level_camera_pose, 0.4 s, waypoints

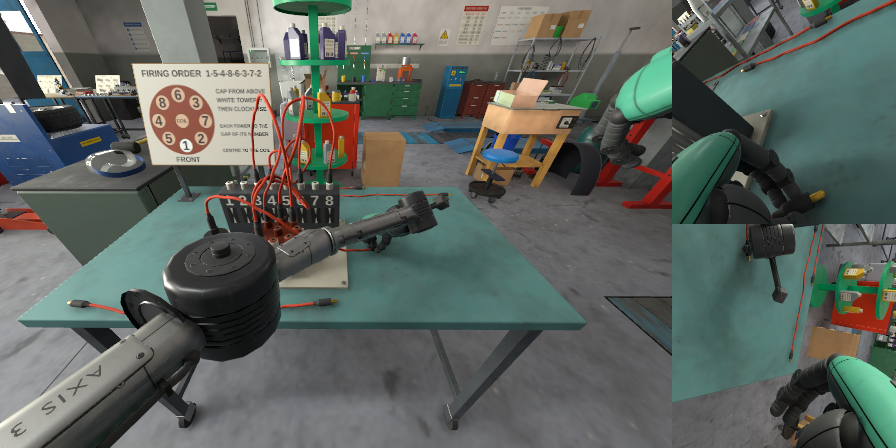R 365 81 255, 68 70 22, -56 31 77, 24, tips 15 28 124, 23 66 125, 7 66 125, -10 40 66, -21 39 60. L 105 405 472, -1 99 11, 52 10 -85, 9, tips 15 -35 124, 23 -58 125, 6 -59 125, -10 -40 64, -21 -39 57. Base. Head 0 22. Camera 1225, 0 57 82, 100 0 0
R591520314568570522444531577024t500500500i500500500m500500500r500500500l500500500 L526601368499599511552510415009t500500500i500500500m500500500r500500500l500500500 B500500500 E500500

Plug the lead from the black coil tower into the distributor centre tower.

Rt501501500 L526601368499599511552510415000t502477491i498511495m499512494r500500495l501499497 E501500
